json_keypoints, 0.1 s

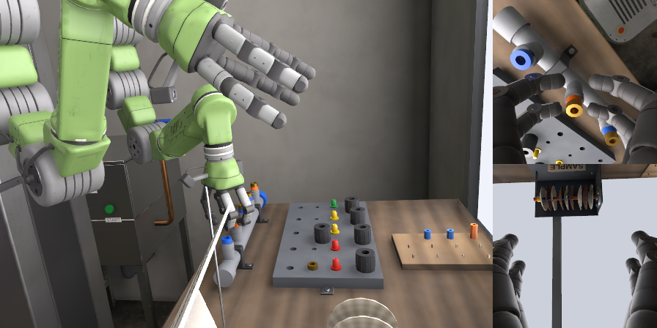R 568 -363 367, 82 0 -57, 0 100 0, 126, tips 18 -74 147, 18 74 147, -18 74 147, -18 -74 147. L 378 -28 62, 0 0 -100, -72 70 0, 24, tips 18 22 131, 18 -18 131, -18 -22 130, -18 23 130. Base. Camera 613 -794 409, -22 94 -26, 97 20 -10
{"right": {"points": [469.3, -362.3, 436.0, 567.6, -435.6, 367.4, 567.8, -289.5, 367.2], "thumb": [18.4, -73.8, 146.7], "index": [18.4, 73.7, 146.7], "middle": [-18.4, 73.7, 146.7], "ring": [-18.4, -73.7, 146.7]}, "left": {"points": [378.4, -28.4, 181.8, 362.8, -12.9, 61.8, 394.0, -43.2, 61.7], "thumb": [18.4, 21.6, 131.4], "index": [18.4, -17.9, 130.8], "middle": [-18.4, -22.3, 130.3], "ring": [-18.4, 22.8, 130.4]}, "base": [0.0, 0.0, 0.000]}

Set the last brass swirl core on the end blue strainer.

{"right": {"points": [469.3, -362.2, 436.1, 567.5, -435.5, 367.5, 567.7, -289.4, 367.2], "index": [18.4, 73.6, 146.7], "middle": [-18.4, 73.6, 146.7]}, "left": {"points": [378.2, -28.3, 181.8, 357.1, -7.2, 61.8, 399.8, -48.9, 61.8], "thumb": [18.4, 27.9, 130.8], "index": [18.4, -27.3, 130.9], "middle": [-18.4, -27.9, 130.1], "ring": [-18.4, 27.8, 131.2]}}
